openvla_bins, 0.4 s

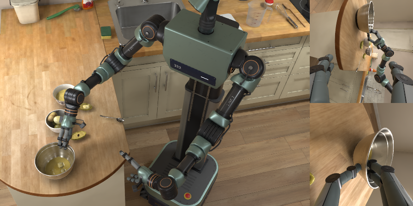R -422 198 1686, -22 97 9, -17 6 -98, 0, tips 0 -8 144, 12 7 146, -12 7 146. L -119 272 1562, -72 -26 64, -21 -79 -57, 126, tips 0 75 145, 12 -74 147, -12 -74 147. Camera 1495, 5 -66 -75

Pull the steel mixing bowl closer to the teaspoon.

138 117 117 128 128 128 0 128 128 128 128 128 128 128 128 128 128 128 128 128 128 128 212 128 117 128 128 140 128 128 140 128
